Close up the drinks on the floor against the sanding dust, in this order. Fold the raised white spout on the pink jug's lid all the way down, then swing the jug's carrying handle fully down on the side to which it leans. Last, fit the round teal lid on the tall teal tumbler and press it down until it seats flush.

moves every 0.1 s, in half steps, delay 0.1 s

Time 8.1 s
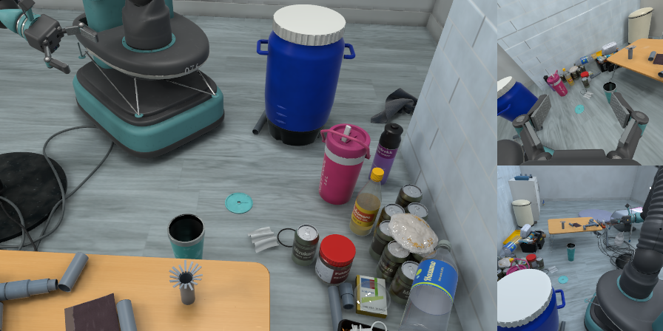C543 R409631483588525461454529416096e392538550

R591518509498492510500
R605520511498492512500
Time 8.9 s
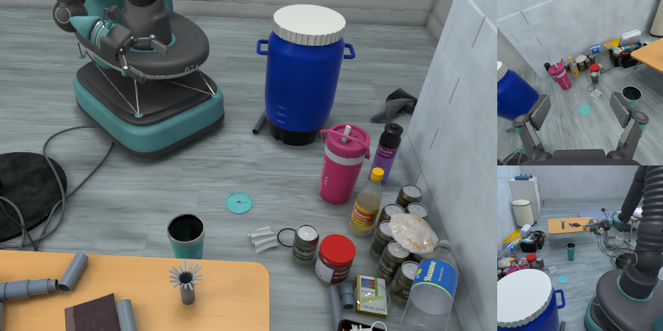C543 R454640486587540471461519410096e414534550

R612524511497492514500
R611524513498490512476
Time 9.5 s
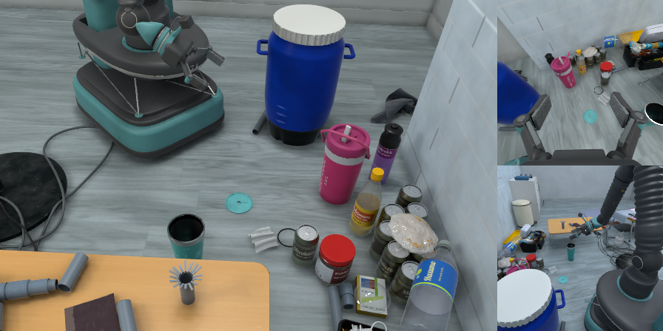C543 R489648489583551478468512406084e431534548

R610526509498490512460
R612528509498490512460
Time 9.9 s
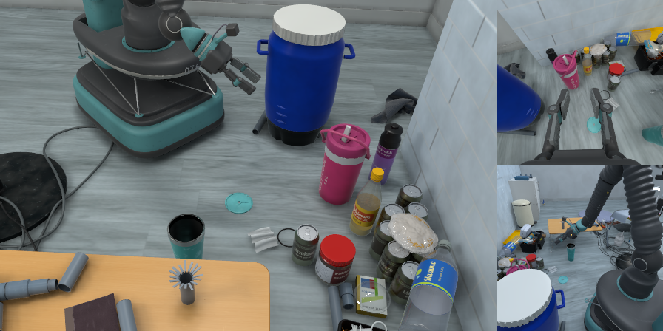C543 R512654491580558483473508404018e444537546

R610530510498490512500
R610530509498490512500
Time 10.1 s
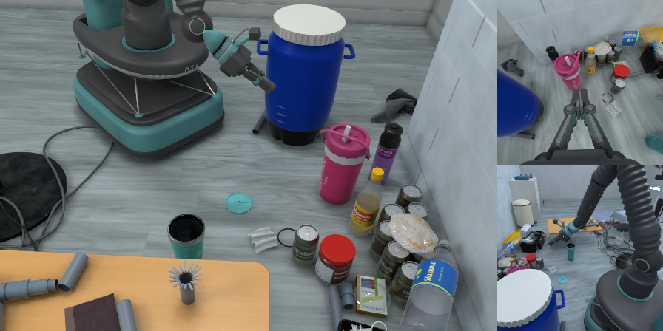C543 R523657492577562485477506403000e451540545

R610530509498492512500
R610530509498492512500
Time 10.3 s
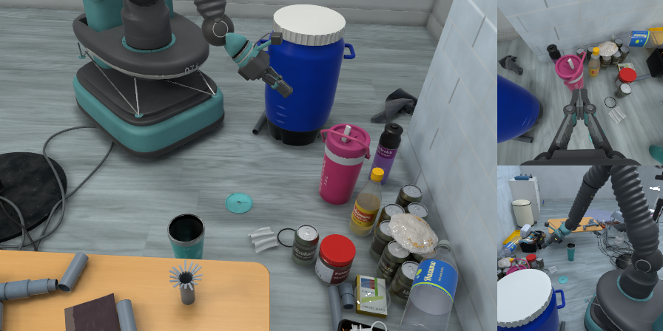C543 R534660493575565487479504402000e458543544

R610532509498492512500
R610530509498490512500
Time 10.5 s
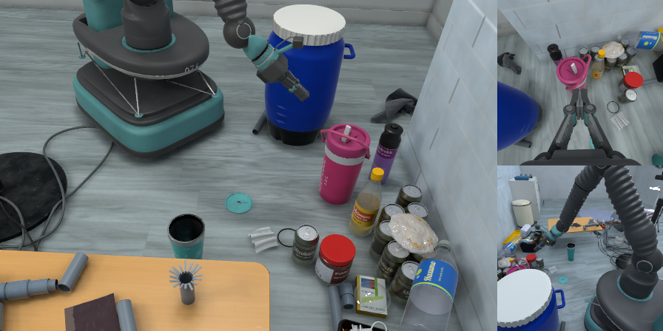C543 R546664494572569489482503402000e465547543

R606528509498492512500
R598526508498492510500
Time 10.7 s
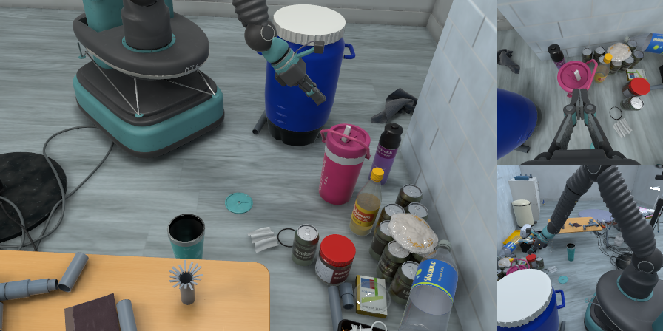C543 R557667495569572491486501401000e472551543

R578522504499494508500
R551514502498496506500
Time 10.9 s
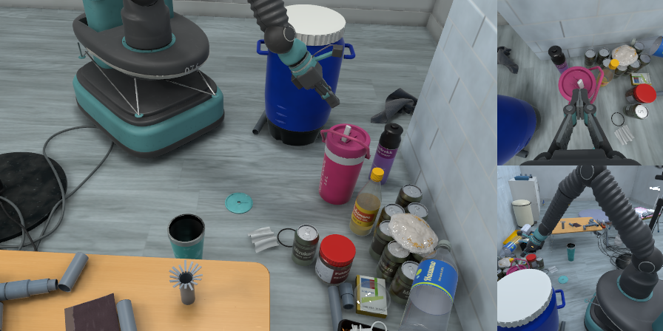C543 R566670496567574493488501401000e478555542

R526506499
R511500500
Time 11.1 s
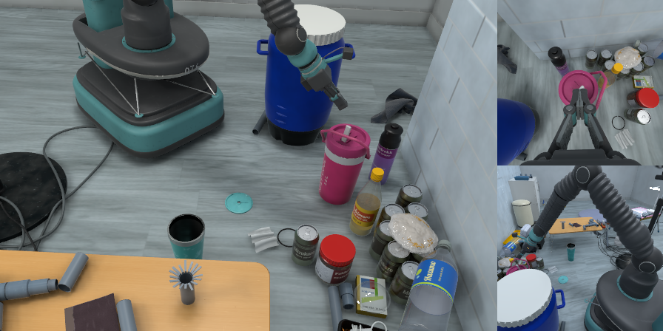C543 R569671496566575492489500401000e480556542

hold
hold
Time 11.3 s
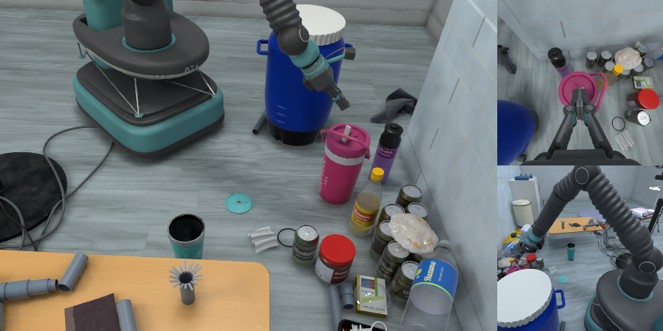C543 R569670496566575492489500401000e480556542

hold
R508510497501500503500
R517524496500500504500
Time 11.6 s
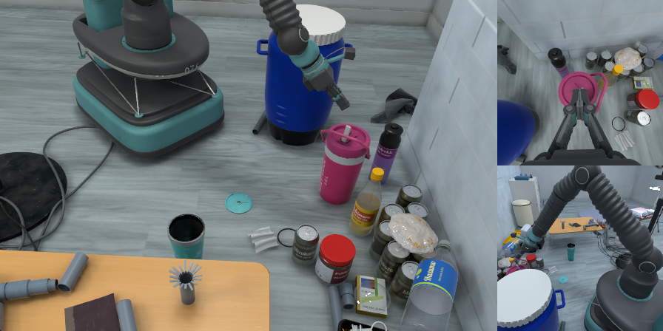C543 R569670496566575492489500401000e481557542

R528542494502500507500
R533548491501500509500
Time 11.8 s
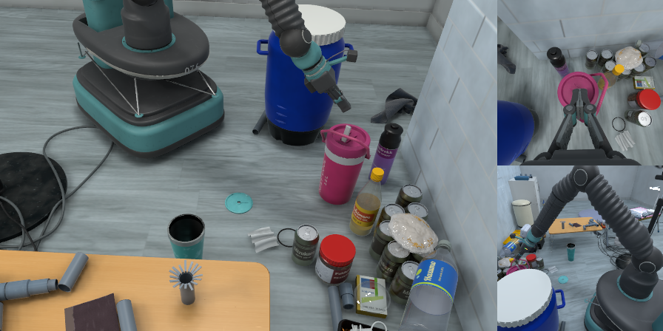C543 R571674495564576493489500401000e484560541

R529548492
R517540496500500504500
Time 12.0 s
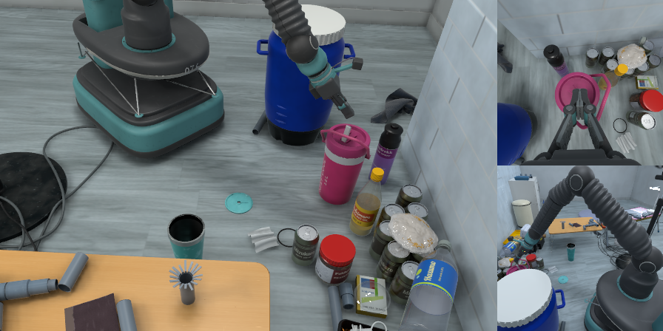C543 R575679494562578493489500401000e487565539

R505534498
R502526501
